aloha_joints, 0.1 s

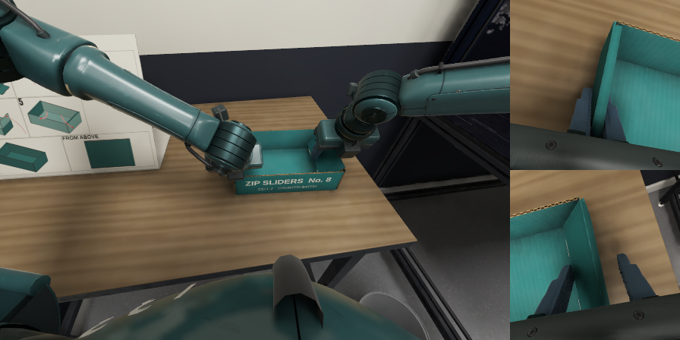R joints 115 33 -119 108 82 -57 66, 515 -112 842, 41 9 -91, 20 -98 0, 55. L joints 113 25 -122 123 -122 76 -60, 466 111 823, 62 15 -77, 25 -97 1, 10. Torso joints 247. Base. Head 8 46. Camera 108 12 1177, 69 10 -71, 14 -99 0
[1.976, 0.436, -2.129, 2.145, -2.131, 1.323, -1.050, 0.09, 2.005, 0.573, -2.085, 1.879, 1.431, -1.000, 1.151, 0.50, 0.247, 0.000, 0.000, 0.000, 0.145, 0.797]

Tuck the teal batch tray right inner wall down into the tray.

[1.962, 0.418, -2.144, 2.140, -2.160, 1.334, -1.025, 0.07, 1.997, 0.570, -2.091, 1.877, 1.372, -0.977, 1.183, 0.14, 0.247, 0.000, 0.000, 0.000, 0.145, 0.797]
